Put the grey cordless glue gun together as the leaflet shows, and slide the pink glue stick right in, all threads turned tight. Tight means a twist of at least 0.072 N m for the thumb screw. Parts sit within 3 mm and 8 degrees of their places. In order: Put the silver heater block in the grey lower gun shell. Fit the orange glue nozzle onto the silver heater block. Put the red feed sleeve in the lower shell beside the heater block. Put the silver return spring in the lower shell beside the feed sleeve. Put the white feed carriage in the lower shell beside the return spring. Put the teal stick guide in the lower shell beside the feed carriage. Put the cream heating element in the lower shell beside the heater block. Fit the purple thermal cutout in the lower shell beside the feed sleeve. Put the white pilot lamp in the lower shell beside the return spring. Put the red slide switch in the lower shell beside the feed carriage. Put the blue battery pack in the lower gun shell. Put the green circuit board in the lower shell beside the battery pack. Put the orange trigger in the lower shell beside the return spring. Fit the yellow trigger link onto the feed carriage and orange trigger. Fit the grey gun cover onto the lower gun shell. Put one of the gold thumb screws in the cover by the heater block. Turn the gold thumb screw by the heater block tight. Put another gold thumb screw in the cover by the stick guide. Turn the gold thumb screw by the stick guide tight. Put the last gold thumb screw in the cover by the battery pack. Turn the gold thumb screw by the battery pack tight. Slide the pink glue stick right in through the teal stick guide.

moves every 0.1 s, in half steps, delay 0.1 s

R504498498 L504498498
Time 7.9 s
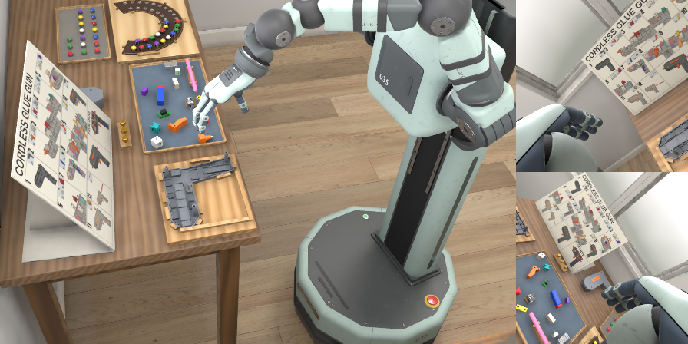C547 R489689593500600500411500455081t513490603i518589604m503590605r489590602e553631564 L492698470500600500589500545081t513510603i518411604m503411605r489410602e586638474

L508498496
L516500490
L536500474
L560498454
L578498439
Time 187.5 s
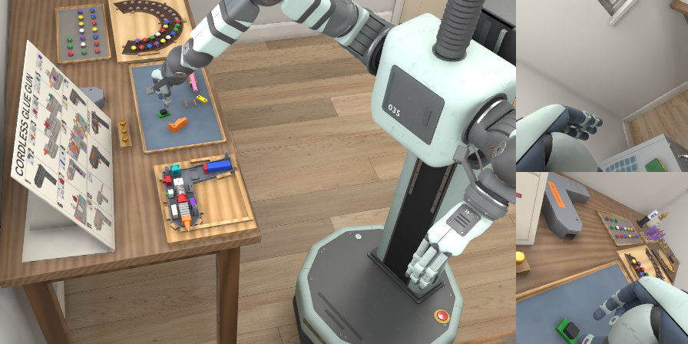C547 R452760553501600500446501584011t513522605i512557606m505536563r492534555e513659526 L579698390500600500580500560081t513510603i518411604m503411605r489410602e663661406

R500546502
R502532500
R502516500
R502506502
hold
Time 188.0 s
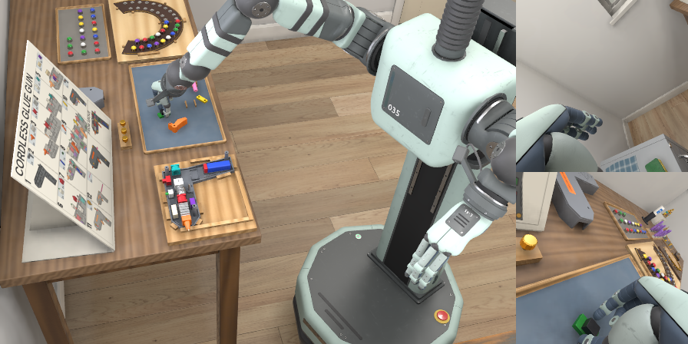C547 R451769554501600500446501584011t513522605i512557606m505536563r492534555e508666525 L579698390500600500580500560081t513510603i518411604m503411605r489410602e663661406

hold
Rt500503500i500497500
Rt500507500i501494500
Ri501494500
Rt500506500i501493500
Rt500505500i501494500
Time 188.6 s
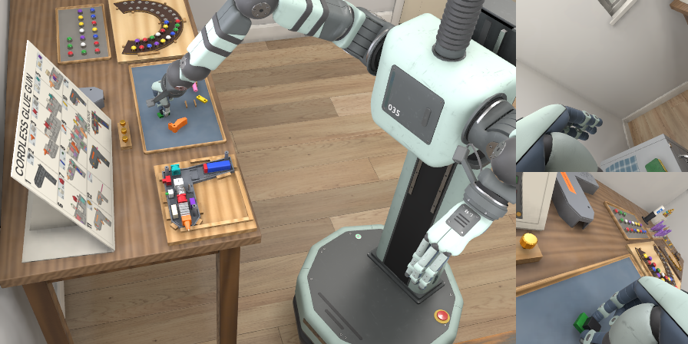C547 R451769554501600500446501584003t513528605i513551606m505536563r492534555e508666525 L579698390500600500580500560081t513510603i518411604m503411605r489410602e663661406

Rt500504498i500495498m500500499
Rt501511496i502489496m500500498r500500498
Rt502517493i503484493m500500497
Rt502517493i503484493m500500497r500500497
Rt502517494i502483493m500500497
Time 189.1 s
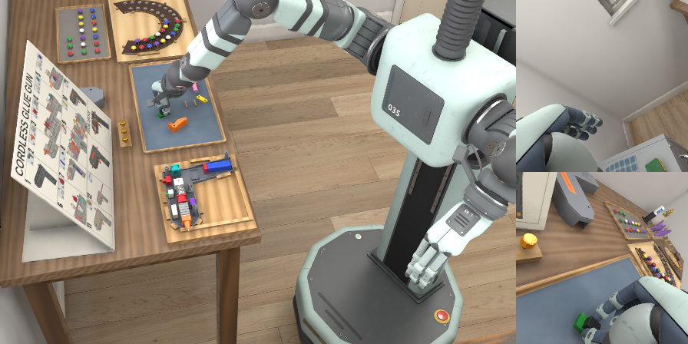C547 R451769554501600500446501584000t513530604i515549606m505536560r492534553e508666525 L579698390500600500580500560081t513510603i518411604m503411605r489410602e663661406

Rm500500497r500500498
Rr500500498
Rm500500497r500500498
hold
R502492502t503517494m500500497r500501498
R502480500
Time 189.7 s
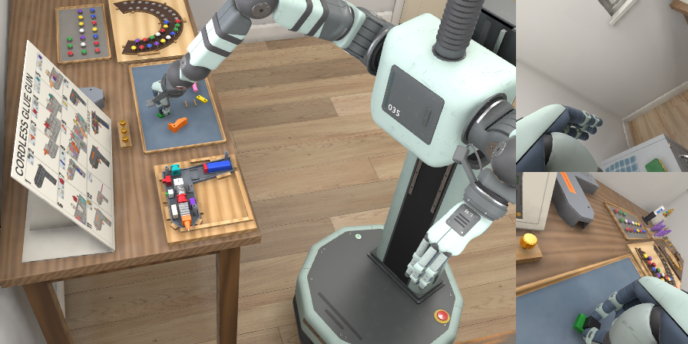C547 R451769554501600500446501584000t512530604i515549606m506536556r492534550e508666525 L579698390500600500580500560081t513510603i518411604m503411605r489410602e663661406

R502460500
R502444498500498500500t504516494m500501499r500501498
R508446484500488500500
R518458466500476500500
R528478438500460500500
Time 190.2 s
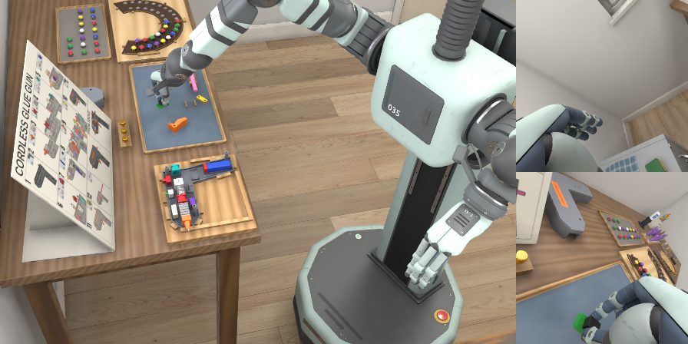C547 R452759552501600500444501583000t513530604i515549606m506537553r492536547e513659526 L579698390500600500580500560081t513510603i518411604m503411605r489410602e663661406

R537492416500446500500
R543498406500438500500
R543500406500438500500
R543500404500438500500
R543500404498438500500
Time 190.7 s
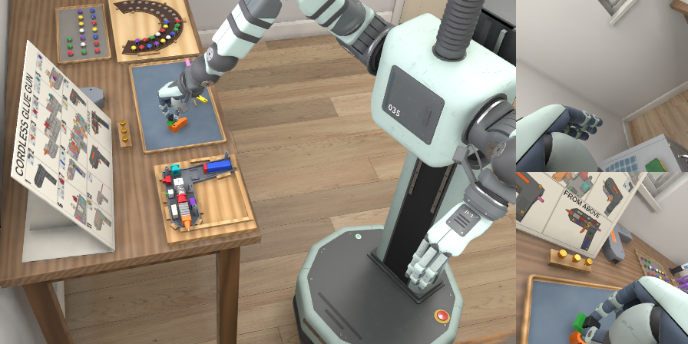C547 R461756532501600501412500548000t513530604i515549606m506537553r492536547e522651520 L579698389500600500580500560081t513510603i518411604m503411605r489410602e663661406

R543500404498438500500
R543504406500438500500
R541514410500440500500t504517494r500501500
R537526420498446498500
R526526444498462498500
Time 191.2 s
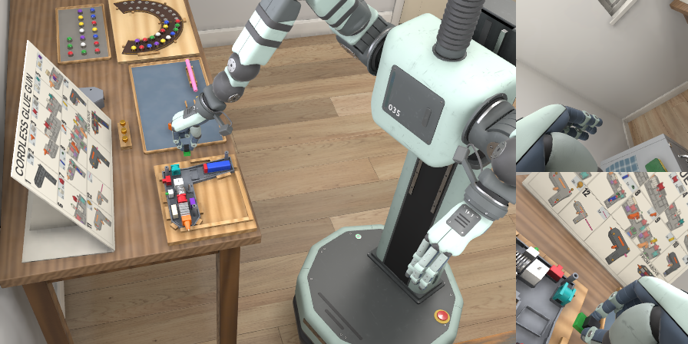C547 R471758507500600502400500495000t513530604i515549606m506537553r492536547e529648515 L580698389500600500580500560081t513510603i518411604m503411605r489410602e663661406

R514516470498480500500
R506508490500492500500
hold
hold
hold
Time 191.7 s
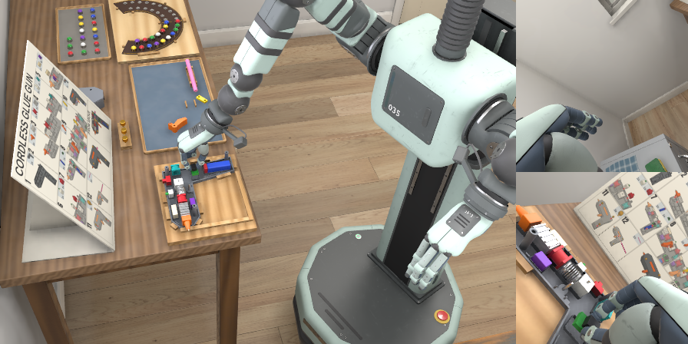C547 R475762498501600501403501476000t514530605i515549606m506537553r492537547e527650513 L579698389500600500580500560081t513510603i518411604m503411605r489410602e663661406

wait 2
R502498504498508500500e508502486
R502498504500514502500e510504480
R502502504500518502500
R502508502500516500500
R502510502500510500500
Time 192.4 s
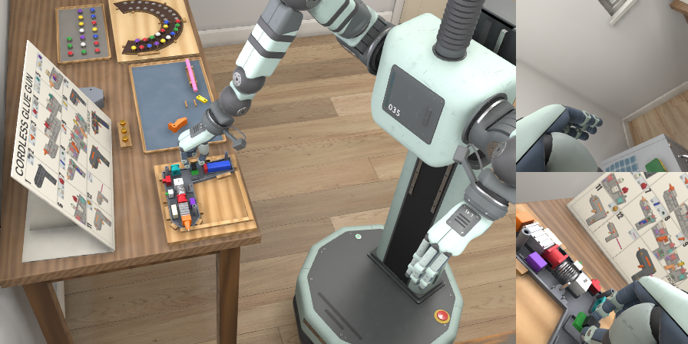C547 R475762498500600501401500484000t514530605i515549606m506537553r492537547e529651510 L580698389500600500580500560081t513510603i518411604m503411605r489410602e663661405

R500510504
hold
hold
Rt504517493i501482492
hold
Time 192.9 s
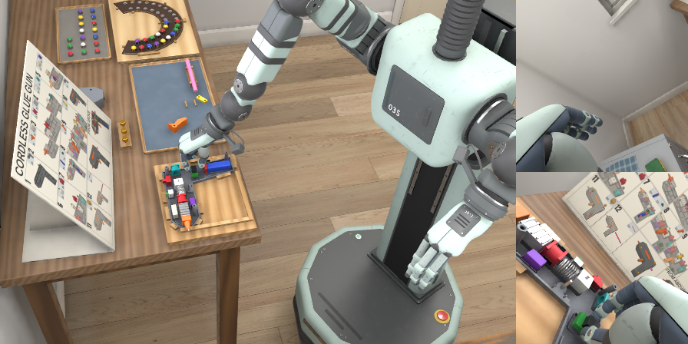C547 R475764499500600501401500488000t514530605i515549606m506537553r492537547e528652508 L579699389500600500580500560081t513510603i518411604m503411605r489410602e663661405

hold
R500500502500502500500i503483493
Rt500516493
R502500502500502500500
Rt498516494
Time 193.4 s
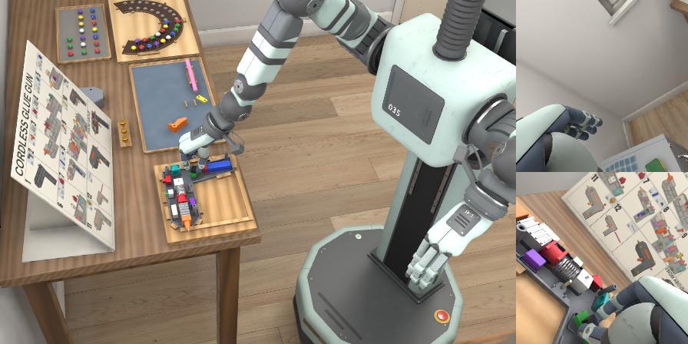C547 R475764499500600501401500489000t518531604i513549605m506537553r492537547e529653508 L579698389500600500580500560081t513510603i518411604m503411605r489410602e663661405

R502502502500502500500
R500506502
R500510502
R500510502
R502510502t498516494
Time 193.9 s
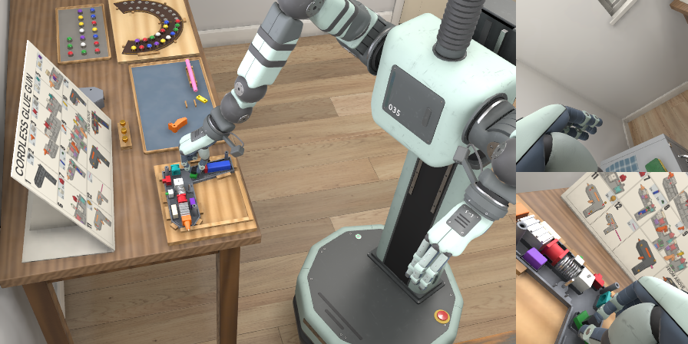C547 R475765498500600501400500490000t517530604i513549605m506537553r492537547e528654507 L580698389500600500580500560081t513510603i518411604m503411605r489410602e663661405

R502512502
hold
hold
R502506502
R502502502t497516494i503483493
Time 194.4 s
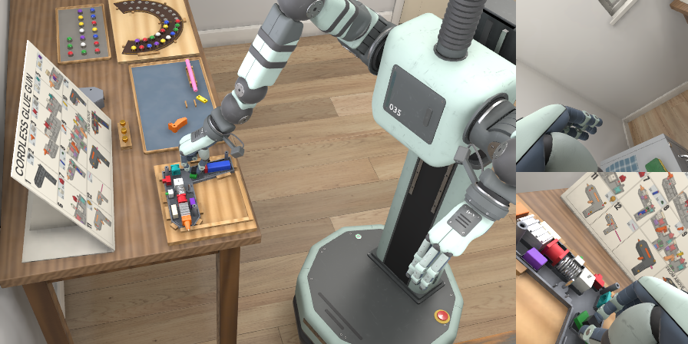C547 R475765498499600501400499490000t516530604i513549605m506537553r492537547e528654507 L580699389500600500580500560081t513510603i518411604m503411605r489410602e663661405

R502496502500498500500
R502490504500494500500
R500490504500482500500
R500494504500472500500
R500498504500466500500
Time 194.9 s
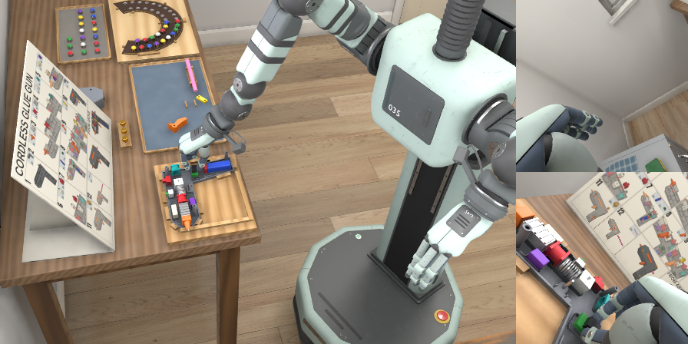C547 R475764498499600502402500482001t513530604i513549605m506537553r492537547e528652509 L580699389500600500580500560081t513510603i518411604m503411605r489410602e663661405

R500498502500464500500
R498498502500462500500
R498498502498464500500
R498498504498472500500
R500498504500482500500
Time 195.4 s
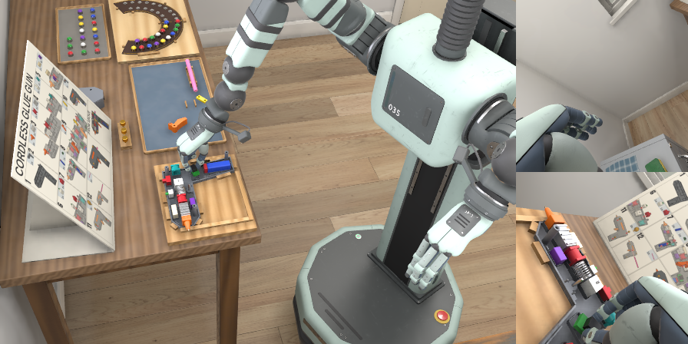C547 R475764498499600501412500452000t512530604i513549605m506537553r492537547e522651518 L579698389500600500580500560081t513510603i518411604m503411605r489410602e663661405

R502500502500490498500
hold
R502500502500500500500
hold
hold
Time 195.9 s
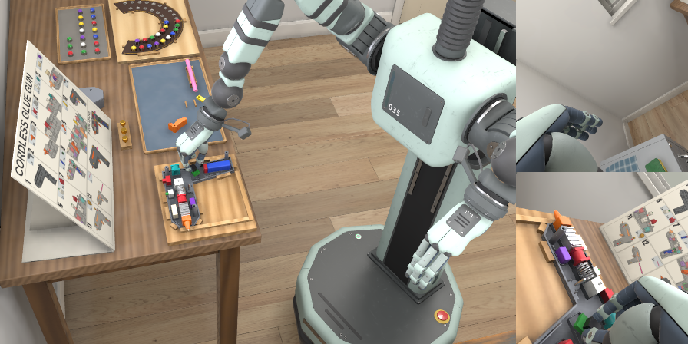C547 R475764499500600501416500447000t512530604i513549605m506537553r492537547e521651521 L579698389500600500580500560081t513510603i518411604m503411605r489410602e663661405

R500500502500504500500
R500500502500510500500
R502500500498520502500
R504500500498528502500
R502502500498532502500t503516494
